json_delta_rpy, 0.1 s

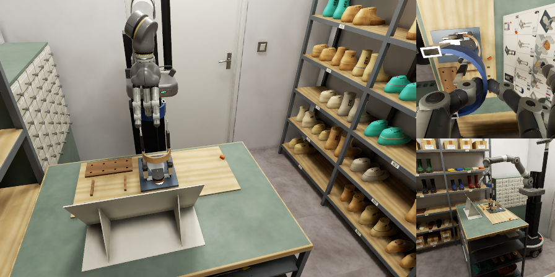R 712 -27 412, 5 -1 -100, 99 -13 5, 1, tips 0 -14 175, 30 95 176, 0 10 178, -30 103 174. Base. Camera 1594 -71 858, -80 25 -55, 27 96 4

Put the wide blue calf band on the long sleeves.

{"arm": {"position": {"x": -3.4, "y": 2.3, "z": -11.3}, "rotation": {"roll": 0.0, "pitch": 0.0, "yaw": -0.8}, "grip": 0.00}}
